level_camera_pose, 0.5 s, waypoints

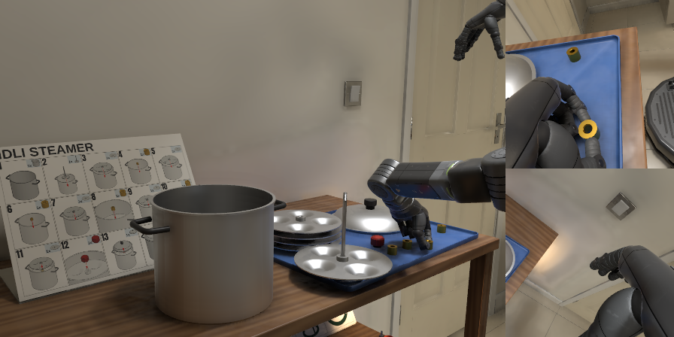R 600 -56 1363, 0 100 0, -64 0 77, 96, tips 15 -12 123, 21 106 124, 4 106 125, -13 107 122, -28 104 102. L 415 399 1127, 31 94 -15, -43 0 -90, 8, tips 18 -30 106, 18 -63 108, 7 -44 71, -10 -40 63, -21 -39 57. Base. Camera 403, 0 18 98, 100 0 0
R650486591500600500436500577096t500500500i500500500m500500500r500500500l500500500 L604600532531594485457500410008t500500500i500500500m500500500r500500500l500500500 B500500500

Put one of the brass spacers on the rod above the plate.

L598588528533594488464500407000t501490496i501510495m500500495r500500495l500499496
